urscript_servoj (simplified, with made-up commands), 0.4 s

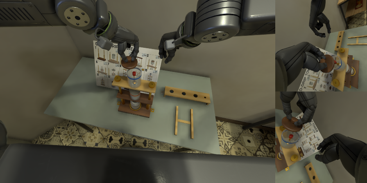R joints 132 43 -114 131 80 -59 73, 433 -78 403, 1 1 -100, 94 35 1, 14, tips 13 26 104, 20 53 105, 5 52 105, -9 34 54, -18 33 47. L joints 121 45 -103 126 94 -53 32, 421 47 409, 0 1 -100, -62 79 1, 10, tips 13 -27 104, 20 -49 105, 5 -51 104, -9 -36 47, -19 -35 43. Torso joints 765. Base. Head 3 58. Camera 122 2 679, 52 3 -85, 5 -100 0
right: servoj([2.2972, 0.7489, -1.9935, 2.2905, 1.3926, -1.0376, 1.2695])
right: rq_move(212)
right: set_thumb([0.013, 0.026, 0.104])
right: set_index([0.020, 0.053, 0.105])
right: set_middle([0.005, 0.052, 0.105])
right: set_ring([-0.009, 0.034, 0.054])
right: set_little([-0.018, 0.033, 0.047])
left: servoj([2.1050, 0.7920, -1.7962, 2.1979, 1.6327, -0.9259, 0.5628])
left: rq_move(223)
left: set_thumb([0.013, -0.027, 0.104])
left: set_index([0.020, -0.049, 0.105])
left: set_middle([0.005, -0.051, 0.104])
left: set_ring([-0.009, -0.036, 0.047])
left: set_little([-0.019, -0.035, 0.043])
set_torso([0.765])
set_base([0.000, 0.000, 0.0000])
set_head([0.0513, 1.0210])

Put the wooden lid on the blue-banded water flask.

right: servoj([2.3012, 1.1086, -2.0953, 2.2931, 1.4327, -0.9944, 0.8210])
right: rq_move(213)
right: set_thumb([0.013, 0.027, 0.104])
right: set_ring([-0.009, 0.034, 0.055])
right: set_little([-0.018, 0.033, 0.048])
left: servoj([2.0655, 0.7402, -1.8324, 2.2168, 1.5363, -0.8718, 0.6448])
left: rq_move(255)
left: set_thumb([0.014, -0.040, 0.100])
left: set_index([0.019, -0.043, 0.103])
left: set_middle([0.005, -0.044, 0.101])
left: set_little([-0.018, -0.034, 0.043])
set_base([0.000, 0.000, 0.0002])
